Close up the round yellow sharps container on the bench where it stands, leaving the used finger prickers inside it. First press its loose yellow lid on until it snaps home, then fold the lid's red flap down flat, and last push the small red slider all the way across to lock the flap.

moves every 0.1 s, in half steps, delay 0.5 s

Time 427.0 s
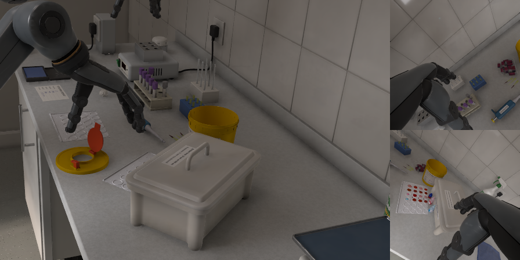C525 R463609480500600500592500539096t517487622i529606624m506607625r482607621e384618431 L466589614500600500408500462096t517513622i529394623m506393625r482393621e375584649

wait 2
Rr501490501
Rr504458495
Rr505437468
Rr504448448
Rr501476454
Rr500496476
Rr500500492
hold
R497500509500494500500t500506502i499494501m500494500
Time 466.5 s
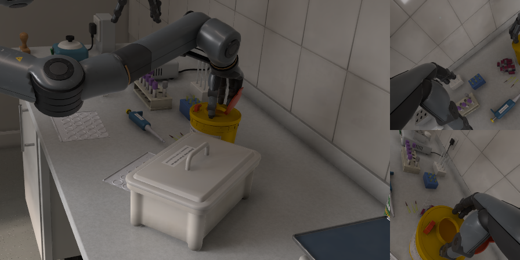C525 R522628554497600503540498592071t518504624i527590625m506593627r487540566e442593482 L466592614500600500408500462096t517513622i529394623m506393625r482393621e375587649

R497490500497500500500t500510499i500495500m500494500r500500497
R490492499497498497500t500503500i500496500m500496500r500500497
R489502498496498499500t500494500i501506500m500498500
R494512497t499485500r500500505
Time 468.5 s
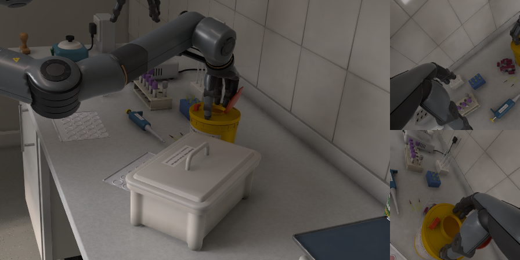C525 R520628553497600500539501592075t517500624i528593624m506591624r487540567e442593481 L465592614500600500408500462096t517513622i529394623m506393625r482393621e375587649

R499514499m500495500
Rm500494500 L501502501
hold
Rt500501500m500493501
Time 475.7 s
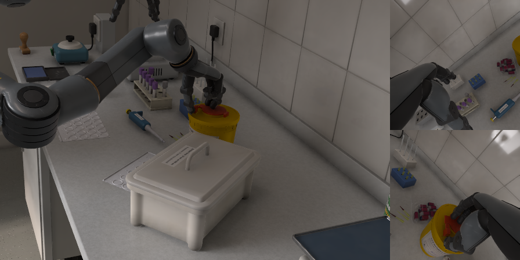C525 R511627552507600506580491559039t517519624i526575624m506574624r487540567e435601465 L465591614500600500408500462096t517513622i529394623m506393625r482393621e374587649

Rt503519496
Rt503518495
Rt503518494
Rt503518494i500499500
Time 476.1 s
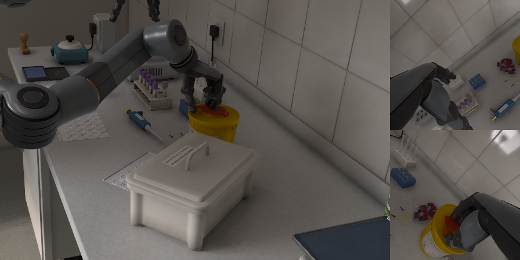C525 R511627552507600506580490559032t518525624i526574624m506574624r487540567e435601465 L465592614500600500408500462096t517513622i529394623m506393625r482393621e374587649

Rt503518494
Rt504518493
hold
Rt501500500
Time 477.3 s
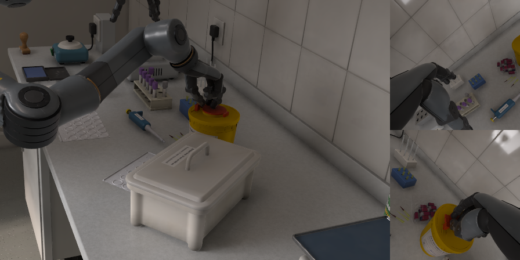C525 R511627552507600505580491560004t523555617i526577624m506575624r487540567e435601465 L465592614500600500408500462096t517513622i529394623m506393625r482393621e374587649

hold
R500500500
hold
R499498499t496483505i499494501m500494500
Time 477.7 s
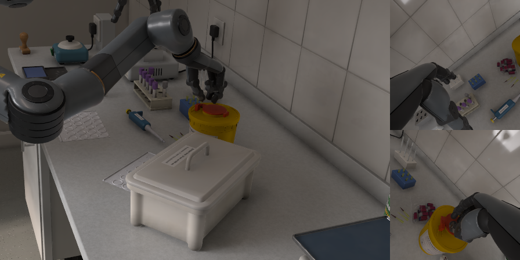C525 R511622552505600504580494560008t522551619i526576624m506575625r487540567e437599466 L466592614500600500408500462096t517513622i529394623m506393625r482393621e375587649

R491484495t494466506i500499501m500500499
R484466488t495464505i501506500m500506500
R471448478t497469502i501514500m500514500
R458436469t499476500i502517500m500517500
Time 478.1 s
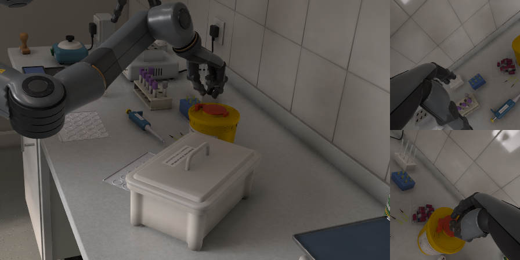C525 R511620552504600503580495560006t523553618i526576624m506575625r487540567e437596466 L466592614500600500408500462096t517513622i529394623m506393625r482393621e375586649

R448434462t500479500i502517500m500518500
R446438461500500500500t500481499i502517500m500518500
R453452465t500484498i501514499m500516500
R466464474
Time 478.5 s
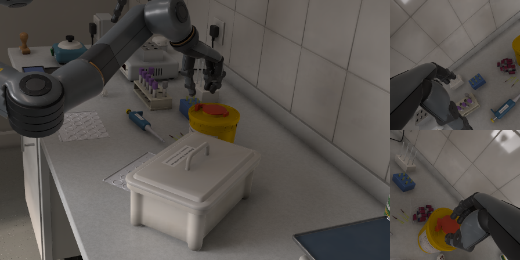C525 R509615550504600503580494560040t517521624i526577625m506577625r487540567e437595465 L466592614500600500408500462096t517513622i529394623m506393625r482393621e374586649

R483482487i500504499
R494494497
hold
hold
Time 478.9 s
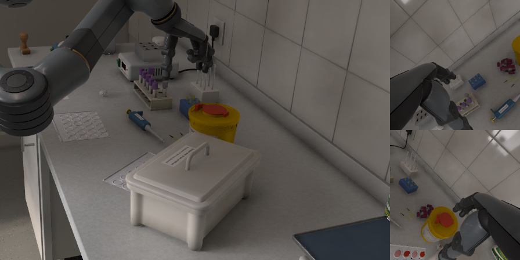C525 R498601542505600504580494560089t517494624i528600625m506600625r487540567e434590456 L466592614500600500408500462096t517513622i529394623m506393625r482393621e374586649

hold
hold
hold
hold
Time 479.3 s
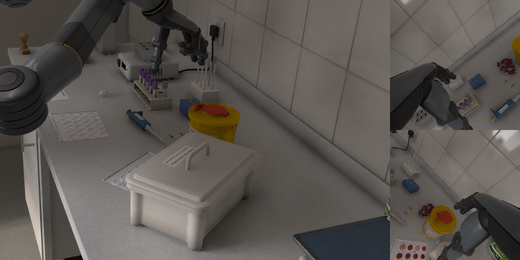C525 R495598540505600503580494560096t517488622i529606624m506607625r487540567e432588452 L466592614500600500408500462096t517513622i529394623m506393625r482393621e374586649

hold
hold
hold
hold
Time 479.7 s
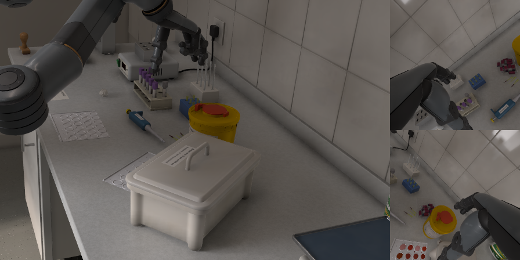C525 R495598540504600503580494560096t517488622i529606623m506607625r487540567e432588452 L466592614500600500408500462096t517513622i529394623m506393625r482393621e374586649

hold
hold
hold
hold
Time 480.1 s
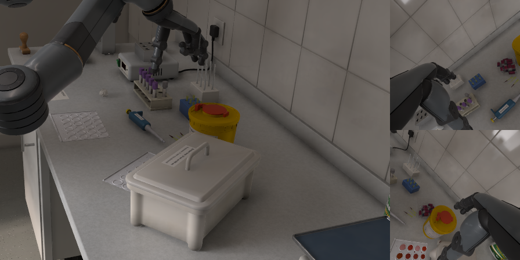C525 R495598540504600503580494560096t517488622i529606623m506607625r487540567e432588452 L466592614500600500408500462096t517513622i529394623m506393625r482393621e374586649

done
